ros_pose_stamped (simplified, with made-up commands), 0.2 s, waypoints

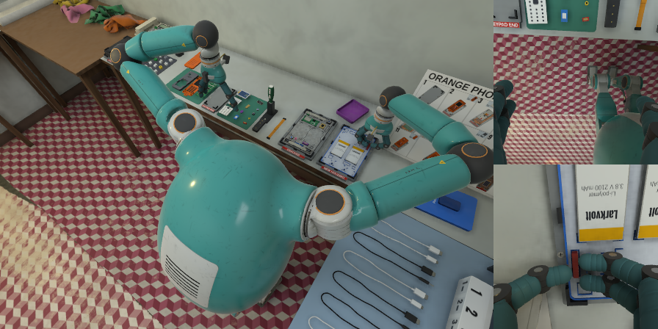R 536 -216 15, 1 0 -100, 0 100 0, 6, tips 0 -12 130, 12 11 131, -12 11 131. L 277 279 200, 0 0 -100, 0 -100 0, 126, tips 0 75 145, 12 -74 147, -12 -74 147. Base. Camera -213 -258 827, 42 38 -82, 59 -80 -6
right_pose: {position: {x: 0.5363, y: -0.2162, z: 0.0151}, orientation: {x: -0.002, y: 1.000, z: -0.002, w: 0.005}}
right_gripper: {position: 0.0061}
right_thumb: {thumb_x: 0.0000, thumb_y: -0.0123, thumb_z: 0.1300}
right_index: {index_x: 0.0115, index_y: 0.0109, index_z: 0.1309}
right_middle: {middle_x: -0.0115, middle_y: 0.0108, middle_z: 0.1311}
left_pose: {position: {x: 0.2771, y: 0.2788, z: 0.1995}, orientation: {x: 1.000, y: 0.001, z: 0.000, w: 0.000}}
left_gripper: {position: 0.1261}
left_thumb: {thumb_x: 0.0000, thumb_y: 0.0751, thumb_z: 0.1454}
left_index: {index_x: 0.0115, index_y: -0.0741, index_z: 0.1465}
left_middle: {middle_x: -0.0115, middle_y: -0.0741, middle_z: 0.1465}
base: {forward: 0.0000, left: 0.0000, turn_left: 0.000}

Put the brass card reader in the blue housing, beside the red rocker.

right_pose: {position: {x: 0.5366, y: -0.2086, z: 0.0201}, orientation: {x: -0.002, y: 1.000, z: -0.002, w: 0.005}}
right_gripper: {position: 0.0152}
right_thumb: {thumb_x: 0.0000, thumb_y: -0.0173, thumb_z: 0.1300}
right_index: {index_x: 0.0115, index_y: 0.0159, index_z: 0.1309}
right_middle: {middle_x: -0.0115, middle_y: 0.0158, middle_z: 0.1311}
base: {forward: -0.0001, left: 0.0001, turn_left: 0.000}
